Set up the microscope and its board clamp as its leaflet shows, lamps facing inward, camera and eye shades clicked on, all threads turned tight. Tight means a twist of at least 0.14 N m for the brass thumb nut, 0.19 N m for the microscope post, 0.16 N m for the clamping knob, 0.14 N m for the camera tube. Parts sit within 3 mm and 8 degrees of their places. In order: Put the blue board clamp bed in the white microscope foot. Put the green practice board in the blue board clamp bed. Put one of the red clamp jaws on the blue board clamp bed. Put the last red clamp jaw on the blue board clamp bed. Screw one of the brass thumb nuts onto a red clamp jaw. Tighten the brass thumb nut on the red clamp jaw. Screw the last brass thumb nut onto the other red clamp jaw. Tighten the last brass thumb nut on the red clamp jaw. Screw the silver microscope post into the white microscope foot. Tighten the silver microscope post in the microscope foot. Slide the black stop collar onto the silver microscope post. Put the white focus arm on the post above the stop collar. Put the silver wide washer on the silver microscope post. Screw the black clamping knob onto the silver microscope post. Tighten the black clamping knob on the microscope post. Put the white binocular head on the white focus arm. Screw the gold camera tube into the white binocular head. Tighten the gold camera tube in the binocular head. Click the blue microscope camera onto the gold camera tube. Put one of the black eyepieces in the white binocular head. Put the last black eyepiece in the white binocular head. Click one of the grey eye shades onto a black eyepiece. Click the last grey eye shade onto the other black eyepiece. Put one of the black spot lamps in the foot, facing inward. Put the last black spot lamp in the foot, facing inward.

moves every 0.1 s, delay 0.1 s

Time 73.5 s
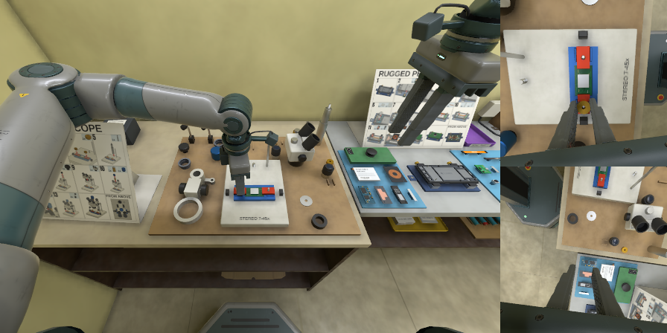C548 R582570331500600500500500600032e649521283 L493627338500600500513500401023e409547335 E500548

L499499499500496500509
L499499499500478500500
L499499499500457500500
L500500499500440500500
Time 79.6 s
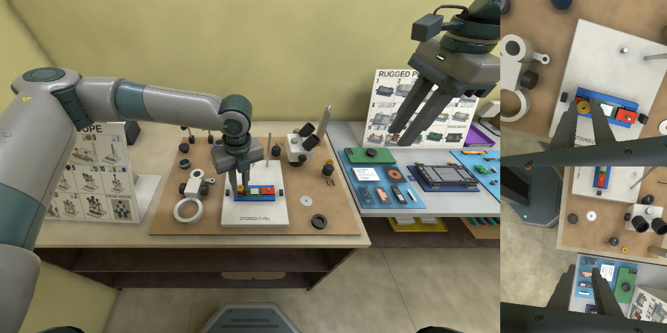C548 R582570331500600500500500600032e649521283 L493628338500600500599500511023e409550335 E500548

L500499499500574500500
L500499499500562500500
L500499499500548500500
L500499499500536500500
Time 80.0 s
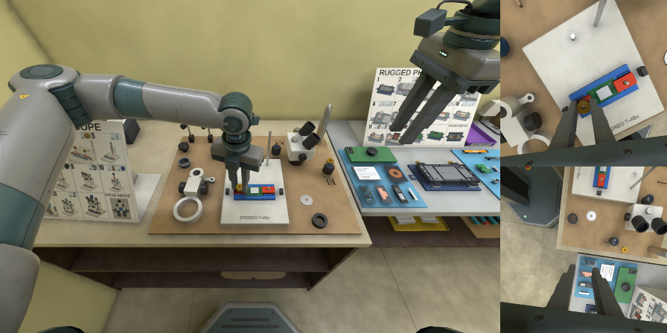C548 R582569331500600500500500600032e649521283 L493626338500600500588500453023e409548335 E500548

L500499499500531500500
L500499499500529500500e500497500
L499499499500528500500
L499499499500521500500
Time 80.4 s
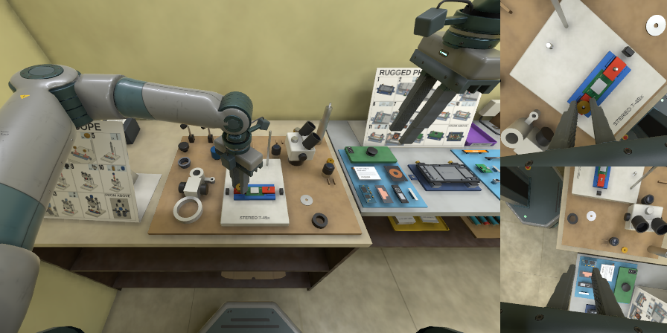C548 R582568331500600500500500600032e649520283 L493626338500600500567500426023e409547335 E500548

hold
hold
hold
hold
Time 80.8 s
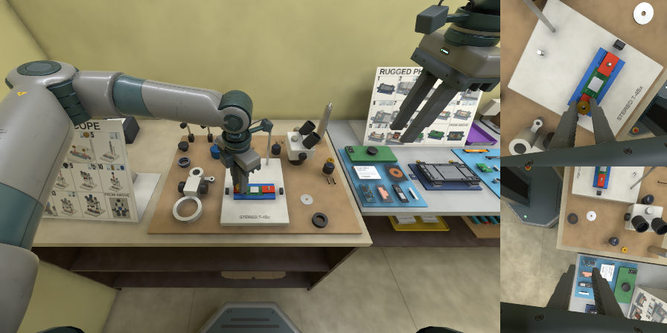C548 R582568331500600500500500600032e649520283 L493626338500600500562500421023e409547335 E500548

hold
hold
hold
L498499498
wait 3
R499508506500495500510 L498499499500500500510
R498518514500490500500 L498497499500500500509
R497530525500484500500 L497486499500498500500
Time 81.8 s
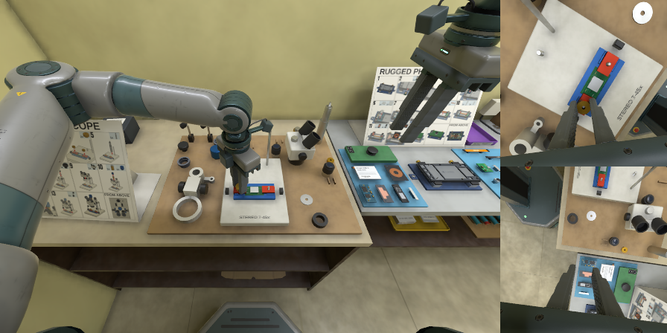C548 R582570332500600500497500600042e648521284 L493625338500600500562500421032e409547335 E500548

R496538532500480500500e493515521 L495473499500496500500
R496543535500477500500e491516523 L483461498500492500500
R495545536501476500500 L469453496500487500500
R495545536501476500500 L454452495500483500500
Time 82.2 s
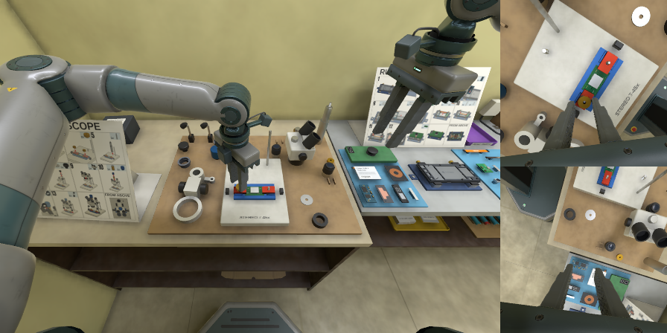C548 R581583343500600499474501597042e646527290 L489617337500600500567500426032e404541333 E500548

R494545536501476500500 L446452493500481500500
R494545537501476500500 L441454493500481500500
R494545537501475500500 L440455493500480500500
R495545537501475500500 L439455493500480500500e447478462
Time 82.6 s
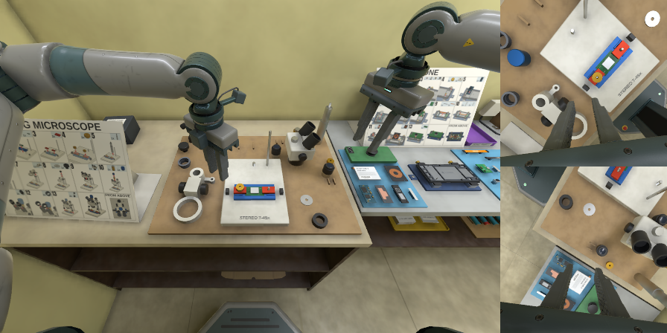C548 R580596353500600499453501588042e642533298 L474604336500600501579500439032e388533324 E500548

R495545537501475500500 L439455493499480500500e449478459
R495545537501476500500 L439455493499480501500
R495545536501476500500 L439455493499481501500
R496545534501477500500e480520523 L439455493500480501500
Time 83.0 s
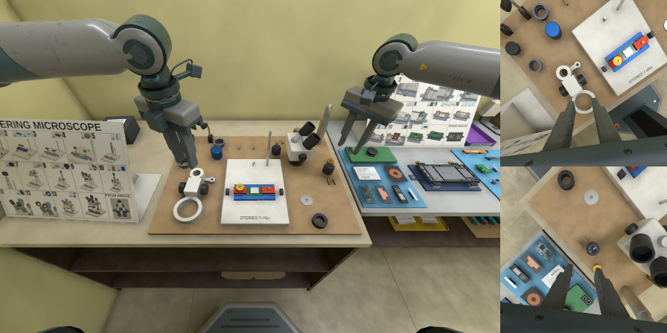C548 R578610365500600499431501573042e637541306 L456590334501600500590500457032e372527310 E500548

R496545529501478500500 L440456493500481500500
R497540520501482500500 L443458493500481500500
R498534512501486500500 L448462493499483500500e472493463
R499522505 L457468494499486501500e479493470
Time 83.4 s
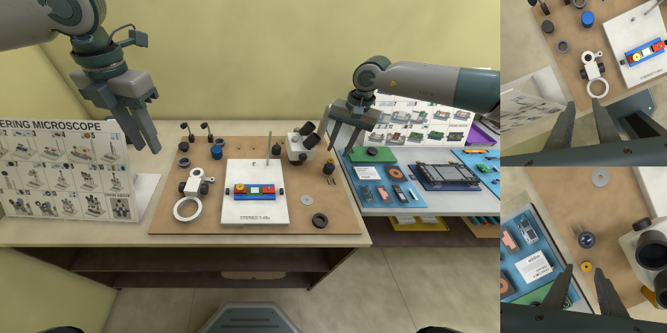C548 R577624374500600499417501555042e633546311 L437577333501600501597499477032e359524296 E500548

R500511502 L466474496500489501500
R500504500501498500500 L478483497500493501500
hold
hold
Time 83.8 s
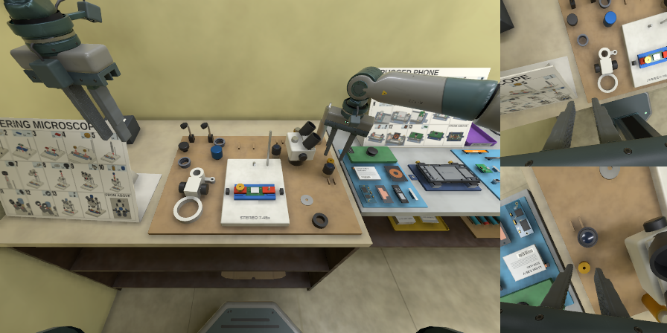C548 R577628375500600500414500551042e632548311 L427569332501600500599499488032e355523290 E500548

hold
hold
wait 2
L501499499
L502499499
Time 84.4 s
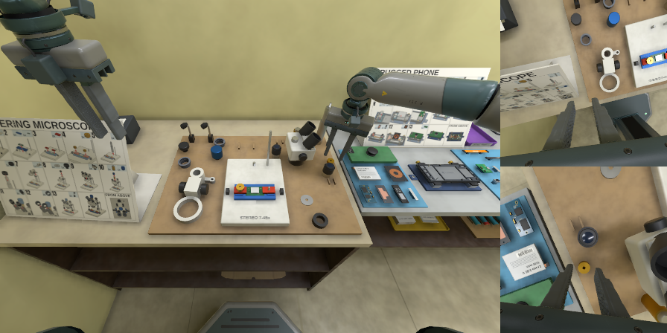C548 R577628375500600500414500550042e632548311 L426569332500600500599500489032e355523290 E500548

hold
hold
hold
hold
R500508499
